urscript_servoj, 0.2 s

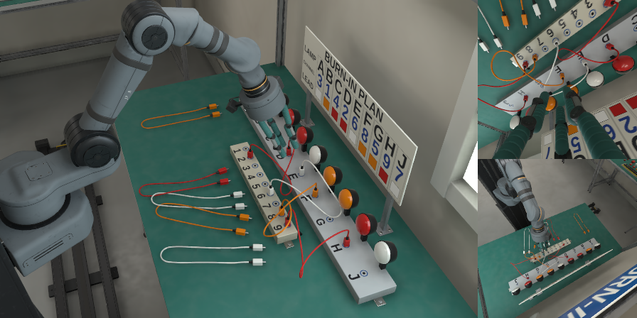R joints 10 9 27 102 -27 36 2, 640 -227 1039, 28 -26 -92, 32 93 -17, 30. Torso joints 816. Base. Camera -146 -888 1945, 50 54 -68, 72 -69 -2
servoj([0.1771, 0.1643, 0.4714, 1.7874, -0.4641, 0.6281, 0.0311])
rq_move(195)
set_torso([0.816])
set_base([0.000, 0.000, 0.0000])

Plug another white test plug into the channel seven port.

servoj([0.0979, 0.3428, 0.3282, 2.0691, -0.4591, 0.3526, 0.4046])
